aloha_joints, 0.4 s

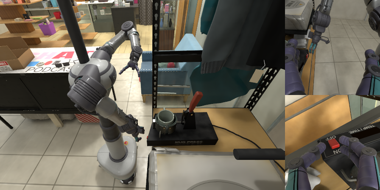R joints 145 41 -14 129 -143 0 32, 272 -255 66, 28 27 -92, 24 91 34, 18, tips 0 -15 96, 8 14 97, -8 14 97. L joints 126 44 59 134 39 -19 -26, 215 -37 292, -14 -97 -21, -99 14 3, 83, tips 0 50 96, 8 -49 97, -8 -49 97. Torso joints 422. Camera 324 -649 685, -6 75 -66, 100 4 -4
[2.207, 0.761, 1.036, 2.345, 0.688, -0.324, -0.453, 1.00, 0.000, 0.050, 0.096, 0.008, -0.049, 0.097, -0.008, -0.049, 0.097, 2.539, 0.717, -0.237, 2.257, -2.500, -0.008, 0.565, 0.21, 0.000, -0.015, 0.096, 0.008, 0.014, 0.097, -0.008, 0.014, 0.097, 0.422]

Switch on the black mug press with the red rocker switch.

[2.206, 0.760, 1.036, 2.345, 0.688, -0.324, -0.454, 1.00, 0.000, 0.050, 0.096, 0.008, -0.049, 0.097, -0.008, -0.049, 0.097, 2.367, 0.880, -0.129, 2.146, -2.569, -0.036, 0.466, 0.21, 0.000, -0.015, 0.096, 0.008, 0.014, 0.097, -0.008, 0.014, 0.097, 0.422]
